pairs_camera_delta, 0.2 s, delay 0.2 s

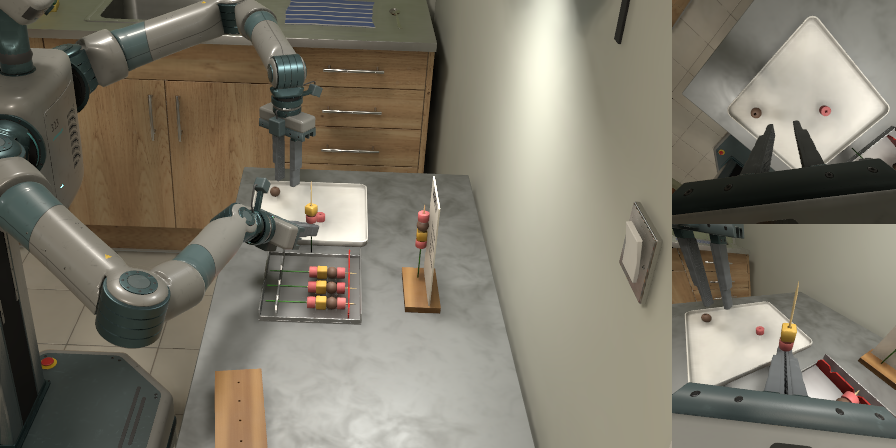R -54 12 1813, 54 3 84, 79 34 -52, 2. L -113 -108 1961, -3 86 51, 79 33 -52, 34. Base. Camera 1005, 3 -86 -51

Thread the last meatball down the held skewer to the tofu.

R: position x=+0 y=+1 z=+1 rotation rx=+0.0 ry=-0.1 rz=+0.1 grip=-2 | L: position x=-32 y=-12 z=+59 rotation rx=+0.2 ry=-0.2 rz=+0.3 | base forward=+0 left=+0 turn_left=+0.0
